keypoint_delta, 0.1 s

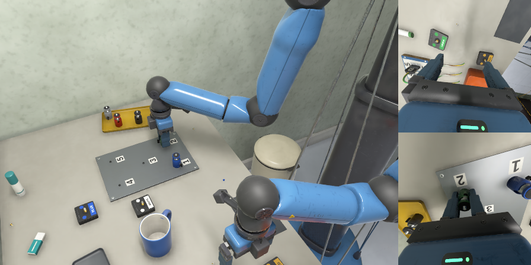R -124 808 817, 0 100 0, 38 0 -93, 27. L 101 701 341, 0 100 0, 87 0 49, 94. Base. Camera 834, 0 69 73, 100 0 0

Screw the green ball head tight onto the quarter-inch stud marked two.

R500499501520500497481500503 L500500500 B500500500
